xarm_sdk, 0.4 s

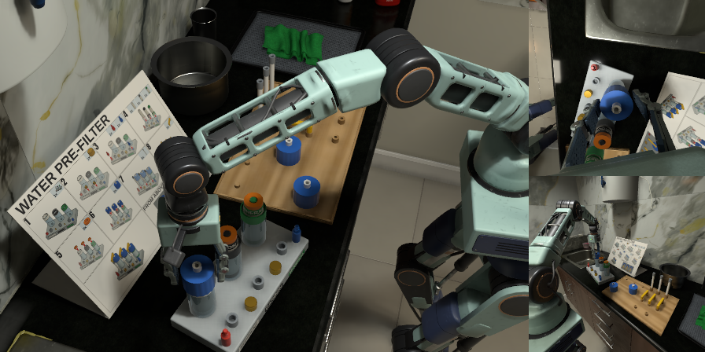R 586 335 158, 0 0 -100, 97 24 0, 69. Base. Camera 370 883 1082, 11 -65 -75, -98 -17 0
arm.set_servo_cartesian([585.9, 334.5, 158.2, 180.0, -0.2, 103.9])
arm.set_gripper_position(427)
base.move(0.0, 0.0, 0.0)

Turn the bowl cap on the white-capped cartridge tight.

arm.set_servo_cartesian([585.5, 334.5, 158.2, 180.0, -0.2, 103.6])
arm.set_gripper_position(128)
